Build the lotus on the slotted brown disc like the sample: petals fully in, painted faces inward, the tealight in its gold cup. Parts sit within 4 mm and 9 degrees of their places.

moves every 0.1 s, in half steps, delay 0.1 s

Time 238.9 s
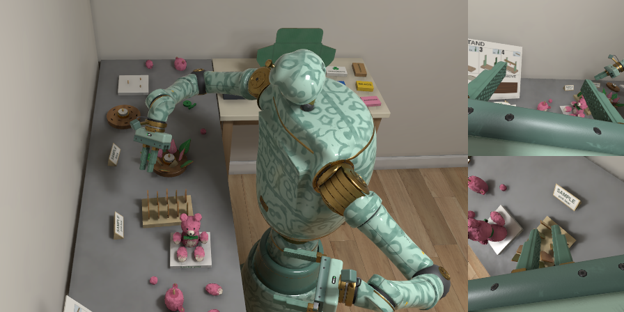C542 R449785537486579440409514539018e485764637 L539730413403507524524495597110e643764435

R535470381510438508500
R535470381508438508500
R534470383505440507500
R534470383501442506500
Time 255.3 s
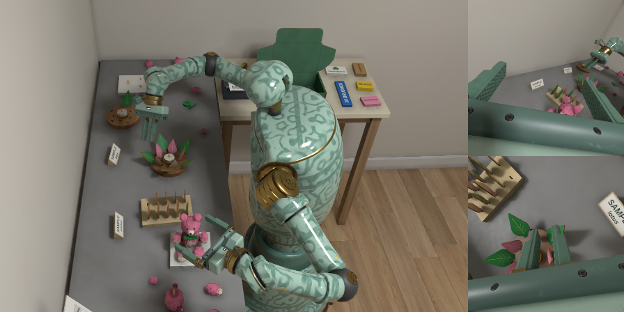C542 R443802586494582442403509524018e488772672 L488760463421507561561495579110e593791448

R537510371504452511500
R535514377502460509500
R532516382501466506500
R524512409499476504500
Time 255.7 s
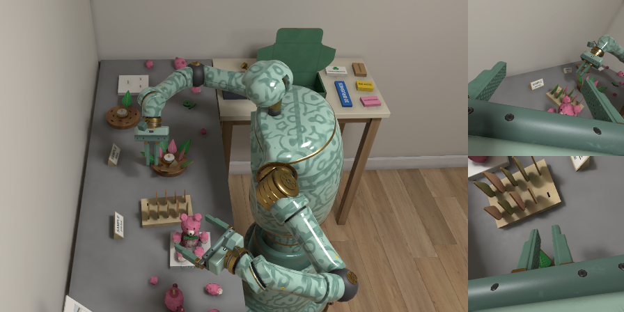C542 R451805559507584445400502491018e477772652 L488760463421507561560495579110e593791448

R518508436497484503500
R509502469
hold
hold
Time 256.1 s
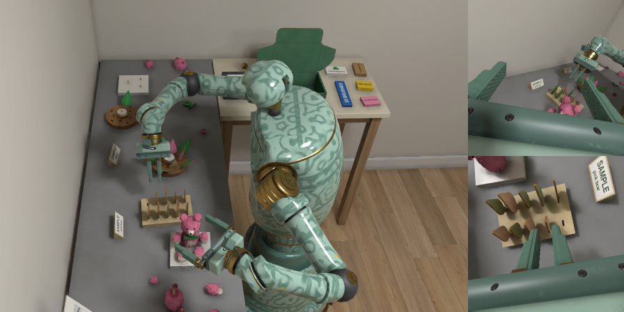C542 R454806548511583446402500481018e475772644 L488760463421507561561495579110e593791448

R500500502
R500504498
R502526490
R502548482
